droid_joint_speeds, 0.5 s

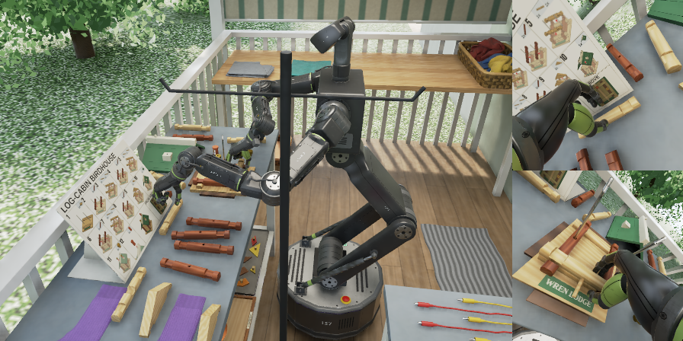R joints 79 0 -96 104 41 -95 103, 405 107 46, 2 1 -100, 100 2 2, 37, tips 15 21 124, 24 73 125, 7 73 125, -10 42 60, -22 40 54. L joints 51 52 -38 81 55 -68 14, 596 397 68, 0 1 -100, -100 1 0, 34, tips 15 -22 124, 23 -72 125, 6 -71 126, -10 -40 66, -22 -39 59. Torso joints 385. Base. Camera 59 1535 942, 16 -83 -53, -98 -17 -3

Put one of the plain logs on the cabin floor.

[0.18, 0.02, 0.17, 0.09, 0.19, -0.09, -0.06, 0.62, 0.000, 0.000, 0.002, 0.000, 0.000, 0.000, 0.000, 0.000, 0.000, 0.000, 0.000, 0.004, -0.001, 0.000, 0.002, -0.01, 0.02, 0.01, 0.03, 0.01, -0.01, 0.02, 0.64, 0.000, 0.000, 0.000, 0.000, 0.000, 0.000, 0.000, 0.000, 0.000, 0.000, 0.000, 0.000, 0.000, 0.000, 0.000, 0.000, 0.000, 0.000, 0.000]
